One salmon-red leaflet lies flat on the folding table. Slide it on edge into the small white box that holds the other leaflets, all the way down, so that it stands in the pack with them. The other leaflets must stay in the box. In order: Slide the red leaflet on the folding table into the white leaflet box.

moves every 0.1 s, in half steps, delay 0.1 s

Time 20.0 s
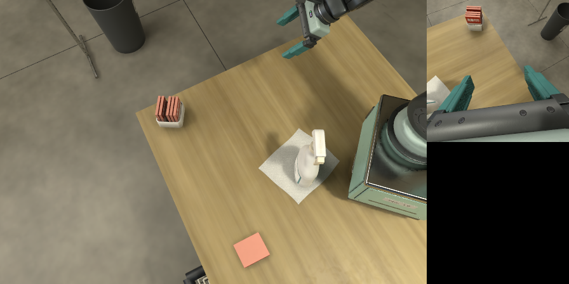C567 R533693405434575506492485599094e591580363

hold
R487492498501500498500
R469478494502498493500
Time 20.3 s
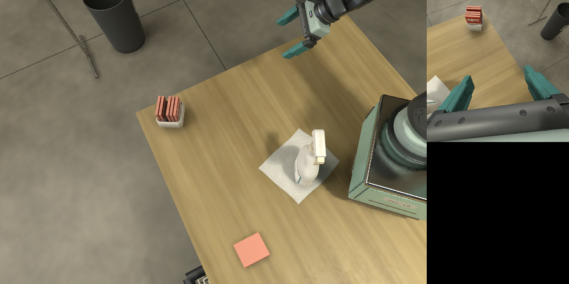C567 R532693405435575506492485599094e591580363

R452468476503498489500
R440464450502496487500
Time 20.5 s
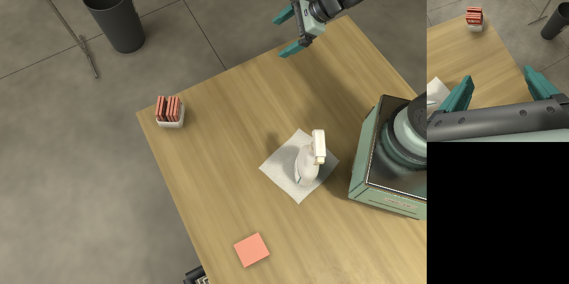C567 R528690404437577506491484598094e591579361

R441468425502496487500
R452478412502496487500
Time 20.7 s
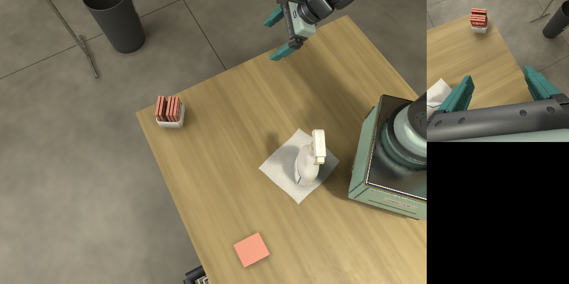C567 R522686398441580506488484598094e591577355

R460488403502496487500
R467498397501496489500
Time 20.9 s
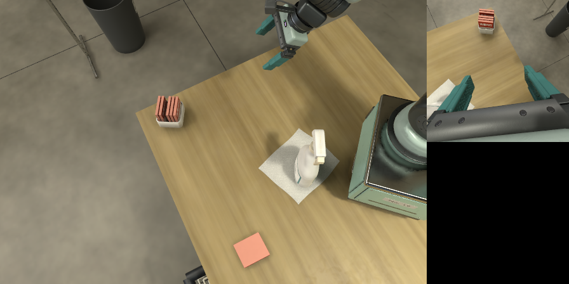C567 R517684388445583506486484598094e591576349

R472504396501496489500
R479508396501494489500
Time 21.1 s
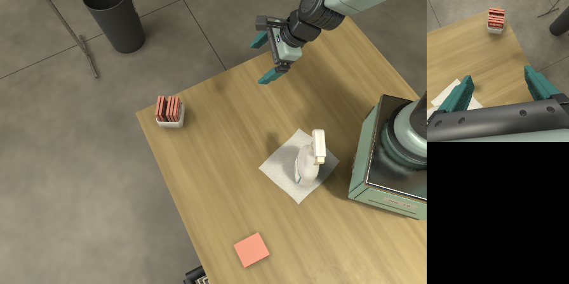C567 R513684377448585506484484597094e591575344

R483512395500494492500
R484518392498494492500
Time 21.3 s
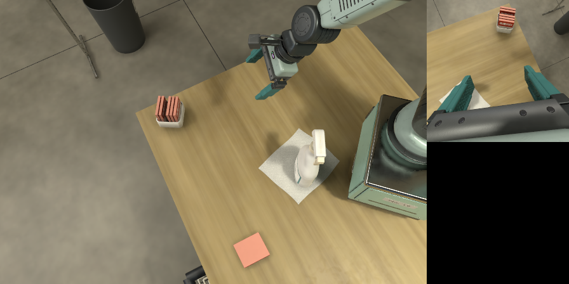C567 R511685366451587505481483597094e590574340

R486522392498494494500
R489524395497494497500
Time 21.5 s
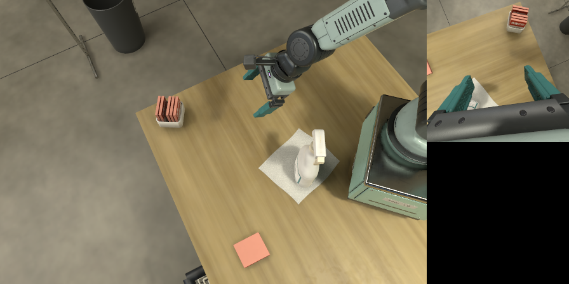C567 R509687354453588504478485596094e589574337

R493528394497494497500
R493530394495494497500
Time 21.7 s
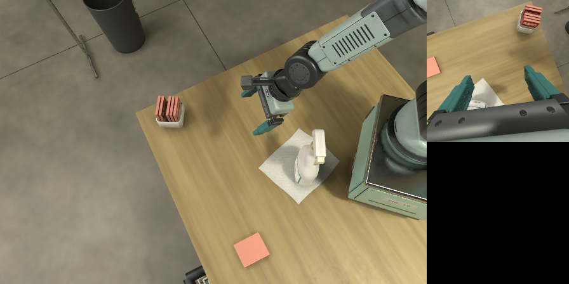C567 R508690343454589502476486596094e586575334

R495534395496494499500
R496538399496494501500
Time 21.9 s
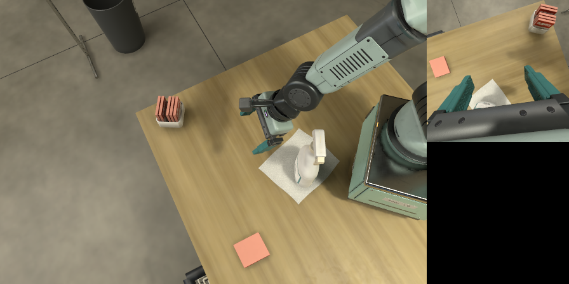C567 R507694332455589500474487596094e583576330

R498544397495492504500
R499546402493492504500
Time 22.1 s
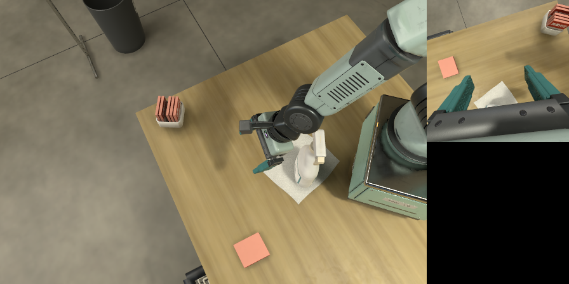C567 R506698321454589498472488595094e579577326

R504552403491492507500e436528495
R504556405490494509500e429536491
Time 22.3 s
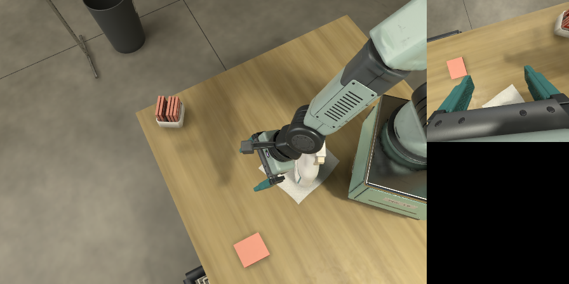C567 R506703311453588494469490595094e573579326

R505560407491492511500e419546492
R504566412489492512500e409560488
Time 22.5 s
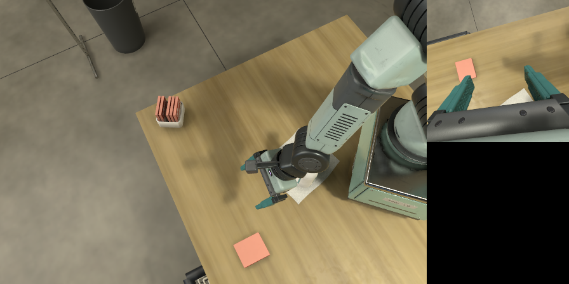C567 R507710301450586490467492594094e566583324

R506570419487492514500e406572483
R510574424488492516500e402588476
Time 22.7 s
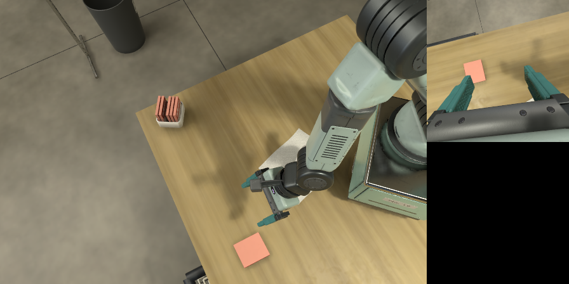C567 R507717292447583485465494593094e556589323

R511582430487492518500e395610476
R514586438485494521500e392636485
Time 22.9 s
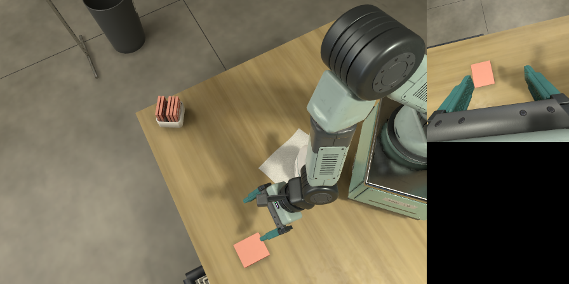C567 R508725283442579480462496593094e546598321

R513584451486494523500e404646486
R512580463486494523500e425644478
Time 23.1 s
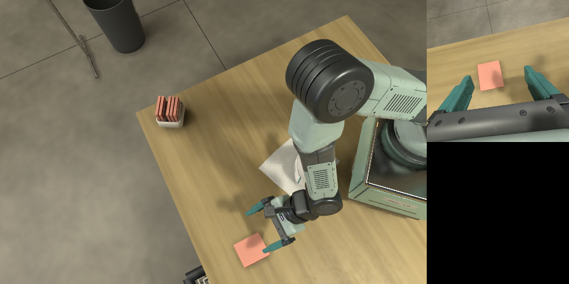C567 R510734277437573475461498592094e535611319

R513568473487494520500e446628484
R512552482490496517500e460612505
